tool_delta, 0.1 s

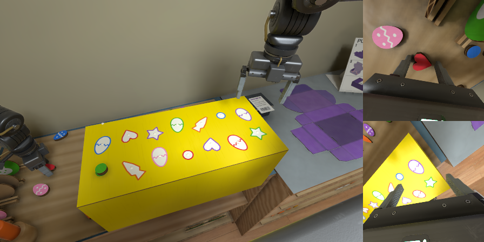R 227 324 403, 0 100 0, 98 0 -19, 110. L -541 647 353, 0 100 0, -64 0 77, 61. Base. Head -18 47. Camera 674, 0 73 68, 100 0 0

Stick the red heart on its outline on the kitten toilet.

R500500500 L500500501500500500500 B500500500
